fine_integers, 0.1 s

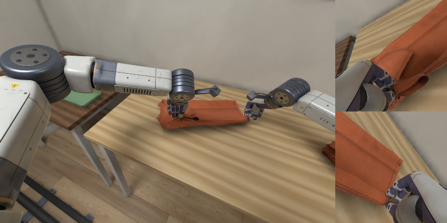R 639 -314 54, -7 0 -100, 100 7 -7, 0, tips 16 49 120, 24 59 125, 4 57 125, -12 52 122, -28 54 109. L 574 -3 99, -7 0 -100, -99 -9 7, 0, tips 14 -49 120, 22 -59 126, 3 -57 125, -12 -52 122, -28 -54 110. Base. Camera 134 8 510, 75 7 -66, 10 -100 0
63871,-31353,5442,-21128,-22584,784,0,1562,4878,11970,2449,5883,12527,438,5737,12492,-1223,5226,12181,-2774,5377,10939,57406,-259,9909,22811,-20936,-793,0,1364,-4934,12038,2174,-5867,12559,318,-5692,12468,-1228,-5167,12168,-2783,-5385,10965,0,0,0

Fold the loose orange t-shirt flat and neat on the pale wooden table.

64380,-31312,5726,-21102,-22392,1040,48,2103,7831,10000,1946,3437,11357,493,4516,11919,-1224,5219,12182,-2769,5372,10940,58921,-176,10699,22715,-20860,-960,0,2167,-8080,9926,1972,-3294,11331,471,-4575,11877,-1229,-5160,12169,-2777,-5381,10966,-4,-2,2
